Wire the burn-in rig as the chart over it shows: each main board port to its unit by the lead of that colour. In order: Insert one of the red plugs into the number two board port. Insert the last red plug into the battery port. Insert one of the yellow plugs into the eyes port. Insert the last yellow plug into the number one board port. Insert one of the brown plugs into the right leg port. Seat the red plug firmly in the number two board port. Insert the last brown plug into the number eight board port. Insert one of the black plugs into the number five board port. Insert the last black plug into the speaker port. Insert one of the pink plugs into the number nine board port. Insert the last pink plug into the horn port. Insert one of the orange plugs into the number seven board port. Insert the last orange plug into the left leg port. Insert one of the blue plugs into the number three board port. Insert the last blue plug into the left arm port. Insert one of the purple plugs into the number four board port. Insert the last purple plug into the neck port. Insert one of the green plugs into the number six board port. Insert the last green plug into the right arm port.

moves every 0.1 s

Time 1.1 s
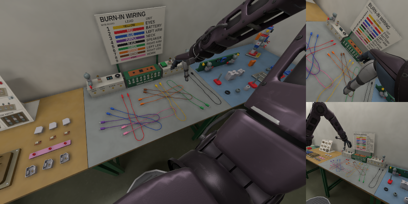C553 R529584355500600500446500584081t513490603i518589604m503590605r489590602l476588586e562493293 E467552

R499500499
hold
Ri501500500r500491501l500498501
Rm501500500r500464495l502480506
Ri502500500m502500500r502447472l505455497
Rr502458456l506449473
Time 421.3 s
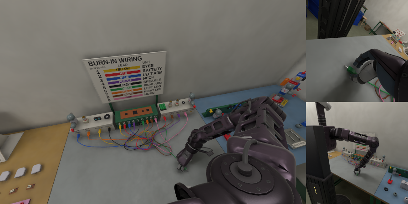C546 R541675294507599491421500438026t512520604i520559606m506558605r491533556l482533550e584573305 E472546

R499509499
R499503499
hold
hold
Rt500505500i500494500m500496501
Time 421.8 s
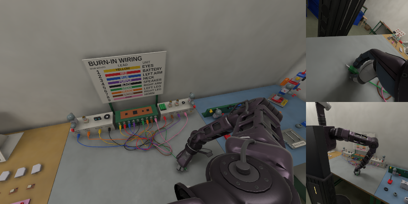C546 R541677294506599491421500438025t512520604i520559606m506558605r491533556l482533550e583575306 E472546

hold
Rt500505500i500494499m500496500
Rt500504500i500494500m500495500
R500501500500500500500t500503500i500495500m500495500
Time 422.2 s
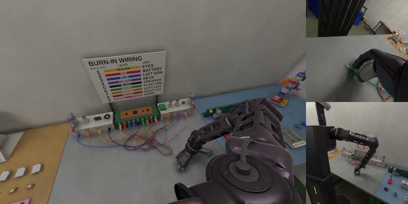C546 R541677294506599491421500438014t512526604i520551605m506554605r491533556l482533550e583575306 E472546

Rt500503500i500495500m500495500
Rt500500501i500499499m500495500
Rt500499500m500495500
Rt501505499i499497500m499500500
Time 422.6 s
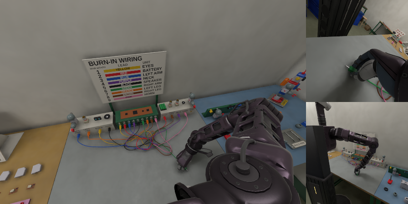C546 R541677294506599491421499438010t512526605i520549605m506549605r491533556l482533550e583575306 E472546

Rt501513496i499494499m499498499r500501498l500500499
Rt502519493i498491497m499495497r500500497l501500498
Rt502518493i498490496m500493497
R499497500t502518494i498489496m500492497r500500498l501500498
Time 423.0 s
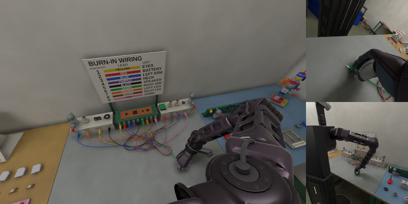C546 R541677294506599491421499438007t512529604i520548606m505549605r492534553l483533548e583575306 E472546

R499491500t502517494r500500498l500500498
R499475500r500500498l500500498
R499454500i498490496m499492496r500500498l500500498
R499444499
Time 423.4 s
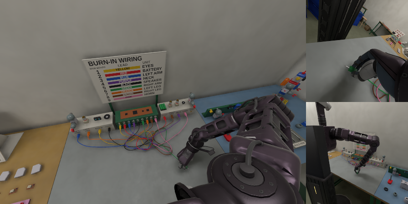C546 R541668294506599492421500438007t512529604i520547606m506549605r492533551l482533546e588569303 E472546

R499446498r500500498l500501498
R500462498
R499480499
R499494500t504517493r500501499l500501499
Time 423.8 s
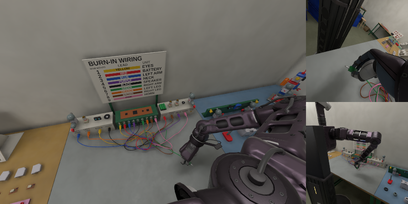C546 R541652294506599492421500438007t511529604i520547606m505549605r492533549l482534544e595561295 E472546

Rt503512496i499493497m500495497r500501499
Rm500495498
Rr500501499
B502493500
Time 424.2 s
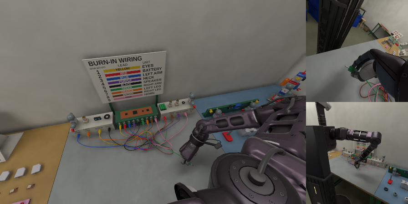C546 R541652294506599491421500438007t512528604i521547605m505549605r492535548l482535543e595561294 E472546

B504480500
B507467501
B509458501
B510454501
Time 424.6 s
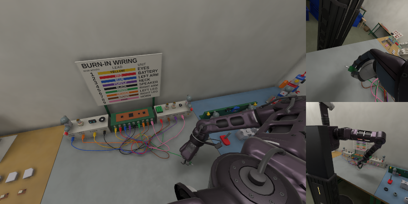C546 R541652294506599492421500438007t512529604i521547605m505549605r492535547l482535543e596561295 E472546

B509457501
B507465501
B505477501
B502490501
